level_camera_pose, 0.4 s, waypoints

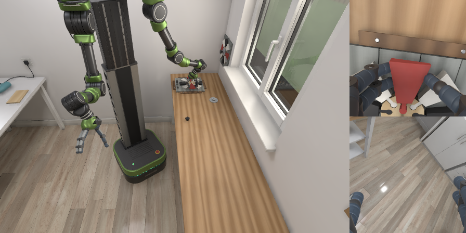R -381 736 580, 15 70 -69, -53 -53 -66, 126, tips 0 -75 146, 12 74 147, -12 74 147. L 188 1041 1585, 2 100 -1, -100 2 -10, 43, tips 0 32 145, 12 -30 147, -12 -26 146. Base. Camera 1092, 1 67 74, 100 -1 0
R405684395515570431447447434126t500500500i500500500m500500500 L547760646502600499400502490043t500500500i500500500m500500500 B500500500

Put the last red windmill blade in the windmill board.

R405684395515571432447448433126 L547761647501600499401501489029t500492498i500506498m500506498 B501499500
